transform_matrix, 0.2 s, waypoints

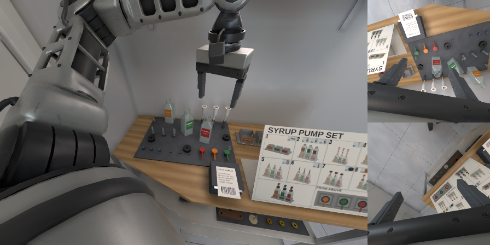R 370 -283 432, 0 0 -100, 0 100 0, 110. L 385 210 382, 9 1 -100, -15 99 -1, 84. Base. Head 44 40. Camera 101 60 547, 55 54 -64, 70 -71 0
right matrix: -1.000 0.001 0.001 0.370 0.001 1.000 0.001 -0.283 -0.001 0.001 -1.000 0.432; gripper: 0.110
left matrix: -0.984 -0.153 0.092 0.385 -0.153 0.988 0.008 0.210 -0.093 -0.007 -0.996 0.382; gripper: 0.084
base: 0.000 0.000 0.000
head: 0.776 0.690

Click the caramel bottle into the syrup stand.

right matrix: -1.000 0.001 0.000 0.370 0.001 1.000 0.000 -0.283 0.000 0.000 -1.000 0.432
left matrix: -0.972 -0.204 0.116 0.399 -0.202 0.979 0.026 0.257 -0.119 0.002 -0.993 0.361
head: 0.773 0.690
